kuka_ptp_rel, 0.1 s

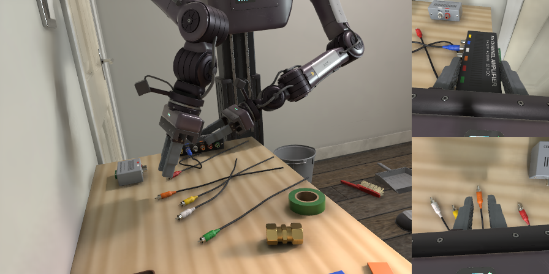R joints 94 33 -129 71 -68 -6 32, 557 -376 61, 6 -41 -91, -99 -14 0, 21. L joints 25 12 -72 83 -26 -1 -160, 330 -241 36, 0 -93 -36, -100 0 -1, 60. Torso joints 770. Camera 1155 -406 317, -93 18 -32, 23 97 -11

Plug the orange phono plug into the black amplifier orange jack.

R: PTP_REL {A1 0.01, A2 -0.01, A3 0.05, A4 0.08, A5 -0.10, A6 -0.28, A7 -0.23}
L: PTP_REL {A1 0.00, A2 0.02, A3 0.01, A4 0.06, A5 0.00, A6 -0.03, A7 0.01}
L: GRIP(49.3)
